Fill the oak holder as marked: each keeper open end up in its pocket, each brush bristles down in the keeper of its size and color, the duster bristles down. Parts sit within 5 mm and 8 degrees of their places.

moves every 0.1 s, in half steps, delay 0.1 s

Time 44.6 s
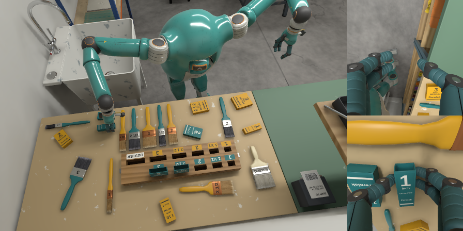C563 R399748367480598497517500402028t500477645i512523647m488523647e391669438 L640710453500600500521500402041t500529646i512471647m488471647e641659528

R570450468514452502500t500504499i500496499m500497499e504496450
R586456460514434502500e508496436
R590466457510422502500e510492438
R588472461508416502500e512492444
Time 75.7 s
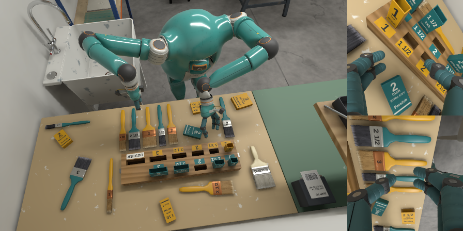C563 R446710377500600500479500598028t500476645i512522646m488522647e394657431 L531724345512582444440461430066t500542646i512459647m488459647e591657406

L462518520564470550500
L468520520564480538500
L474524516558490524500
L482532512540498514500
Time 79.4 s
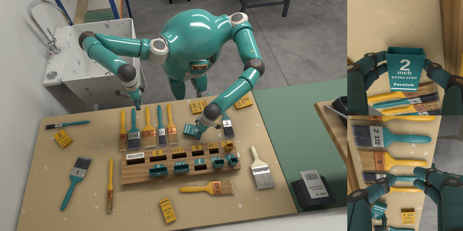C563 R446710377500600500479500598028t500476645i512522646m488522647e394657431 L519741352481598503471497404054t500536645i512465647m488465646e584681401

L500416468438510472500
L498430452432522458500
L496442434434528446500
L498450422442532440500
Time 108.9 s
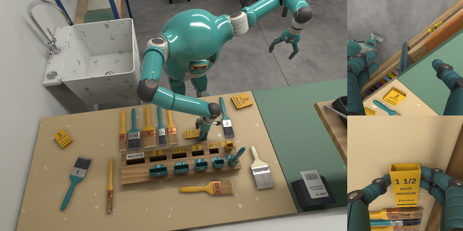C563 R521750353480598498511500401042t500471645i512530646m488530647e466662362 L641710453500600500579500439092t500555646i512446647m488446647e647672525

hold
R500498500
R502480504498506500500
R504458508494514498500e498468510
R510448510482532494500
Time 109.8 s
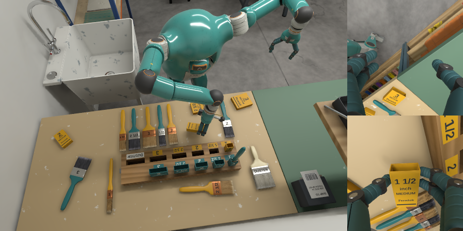C563 R525736354482597482468477408041t500471645i512529646m488529646e466652365 L641710453500600500579500439092t500555646i512446647m488446647e647672525

R528454472450566472500e522460518
R528452462448562468500
R528452458446556462500
R526458452444550456500
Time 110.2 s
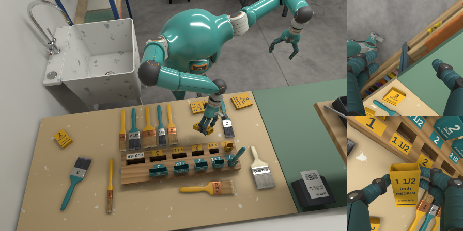C563 R531725347487588454425460446041t500471645i512529646m488529646e470644369 L641710453500600500579500439092t500555646i512446647m488446647e646672525

R524460448444544450500
R518468450444534446500
R516474450440526442500e506514492
R512486450444514444500e506524488
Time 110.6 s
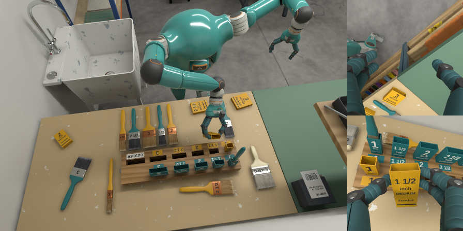C563 R536717335497564424403480486041t500471645i512529646m488529646e473643369 L641710453500600500579500439092t500555645i512446647m488446647e646672525

R508496452450504452500
R504512462464496470500
R502524474480494488500
R502518486
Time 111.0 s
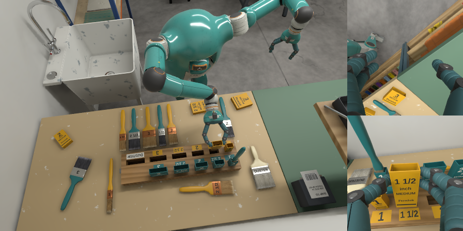C563 R538717325510537408401505491041t500471645i512529646m488529646e473650366 L641710453500600500579500439092t500555646i512446647m488446647e647672525

R500506496496498500500
R500500500498500500500
hold
R500502498
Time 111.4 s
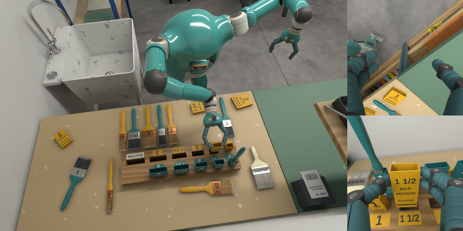C563 R538719324511534407401505490041t500471645i512529646m488529646e474653365 L641710453500600500579500439092t500555646i512446647m488446647e647672525

R496510498502500498500
R492516498
R494516498502502498500
R498514498
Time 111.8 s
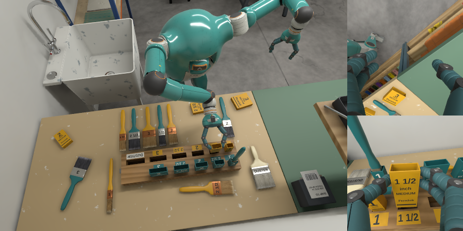C563 R537721324511535407401506490041t500471645i512529646m488529646e474654364 L641710453500600500579500439092t500555646i512446647m488446647e647672525

R500510500
R500508500
R496506496
R494504494
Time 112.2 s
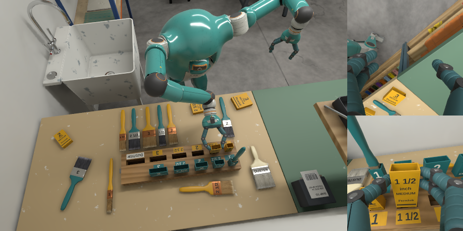C563 R537723323511535407401507491041t500471645i512529646m488529646e474656364 L641710453500600500579500439092t500555646i512446647m488446647e647672525

R496504496498500500500
R500506500496500502500
R504510506492500504500
R506514510488500504500
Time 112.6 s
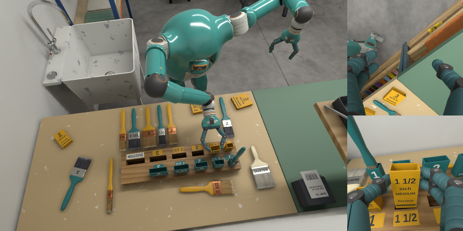C563 R536724323510533406401506491041t500471645i512529646m488529646e474657363 L641710453500600500579500439092t500555646i512446647m488446647e647672525

R506520514486500506500
R506526514486500506500
R506526510488500504500
R504526506e530524500
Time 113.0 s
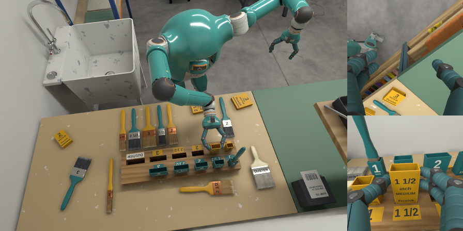C563 R537729325509524403400501491041t500471645i512529646m488529646e481662362 L641710453500600500579500439092t500555646i512446647m488446647e647672525

R502522504496500502500
R500516502
hold
R500502500
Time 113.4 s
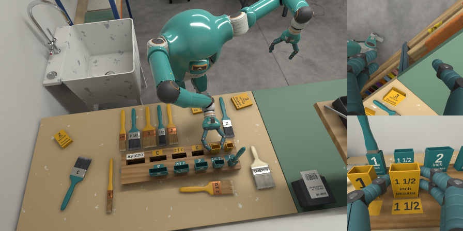C563 R538733326509522403400499491041t500471645i512529646m488529646e486666362 L641710453500600500579500439092t500555646i512446647m488446647e647673525

hold
R500500500
Rt500504499i500497500m500498500
Rt500501500i500499500m500499500
R500502500t500499500i500501500m500501500
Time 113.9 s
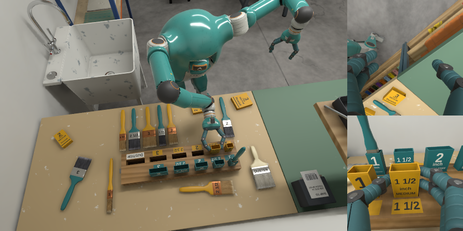C563 R538733326509522403400499491042t500471645i512529646m488529647e486666362 L641710453500600500579500439092t500555646i512446647m488446647e647673525

R500500500t500498500i500502500m500502500
R500496504t500497500i500503500m500503500
R498486510
R498476520t500498500i500501500
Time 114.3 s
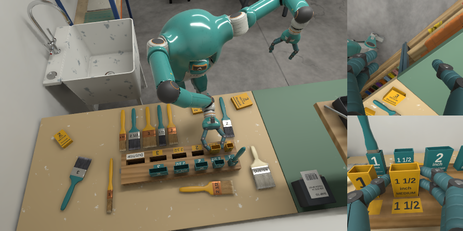C563 R538732327509522403400499491047t500468645i512531646m488531647e486666362 L641710453500600500579500439092t500555646i512446647m488446647e647673525

R496462534
R494454544502500500500t500504500i500496500m500496500
R490458546504504498500t500505500i500495500m500495500e504454514
R484468544510510496500t500505500m500495500e516448520 Le498494500
